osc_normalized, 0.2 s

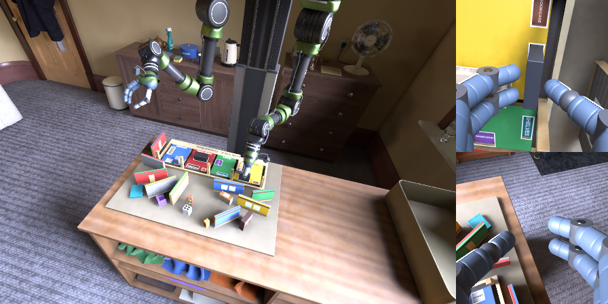R 490 -423 346, 69 -33 -64, -27 -94 20, 30, tips 0 -24 146, 12 23 147, -12 23 147. L 461 97 82, -5 -5 -100, 100 4 -5, 22, tips 0 20 145, 12 -19 147, -12 -19 147. Base. Camera 1146 147 825, -72 -15 -68, -28 96 8

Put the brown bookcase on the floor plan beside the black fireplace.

[-0.004, 0.001, 0.146, 0.000, 0.000, 0.000, 0.52, 0.000, 0.000, 0.000, 0.000, 0.000, 0.000, 0.000, 0.000, 0.000, 0.002, 0.002, 0.147, 0.000, 0.000, 0.000, 0.66, 0.000, 0.000, 0.000, 0.000, 0.000, 0.000, 0.000, 0.000, 0.000, 0.000, 0.000, 0.000]
